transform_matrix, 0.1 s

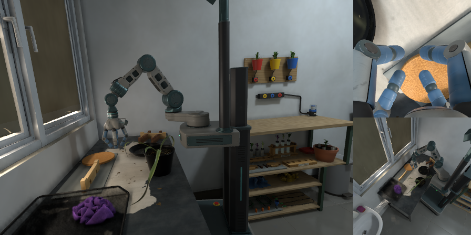R 549 91 106, 0 -1 -100, 95 30 0, 40, tips 0 -29 158, 29 0 158, 0 30 157, -29 0 157. Base. Camera 161 1067 424, 3 -98 -18, -100 -2 -5
matrix: -0.297 0.955 -0.002 0.549 0.955 0.297 -0.006 0.091 -0.005 -0.004 -1.000 0.106; gripper: 0.040; thumb: 0.000 -0.029 0.158; index: 0.029 0.000 0.158; middle: 0.000 0.030 0.157; ring: -0.029 0.000 0.157
base: 0.000 0.000 0.000

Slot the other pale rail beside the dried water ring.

matrix: -0.478 0.878 0.005 0.570 0.878 0.478 0.000 0.156 -0.002 0.004 -1.000 0.106; middle: 0.000 0.029 0.157; ring: -0.029 0.000 0.158
